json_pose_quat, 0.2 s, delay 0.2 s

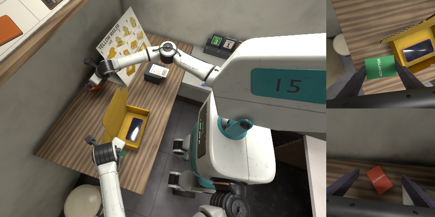R 762 -287 65, 60 -14 -79, -21 -98 1, 124. L 477 126 120, 10 -13 -99, -31 -95 10, 83. Base. Camera 309 239 874, 0 -47 -88, -98 -16 9
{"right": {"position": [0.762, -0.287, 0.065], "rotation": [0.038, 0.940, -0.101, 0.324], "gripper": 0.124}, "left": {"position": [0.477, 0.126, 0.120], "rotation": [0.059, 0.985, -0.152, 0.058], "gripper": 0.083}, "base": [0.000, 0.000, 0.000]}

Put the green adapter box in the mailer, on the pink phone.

{"right": {"position": [0.762, -0.288, 0.065]}, "left": {"position": [0.452, 0.010, 0.125], "rotation": [0.025, 0.991, -0.076, 0.109], "gripper": 0.078}}
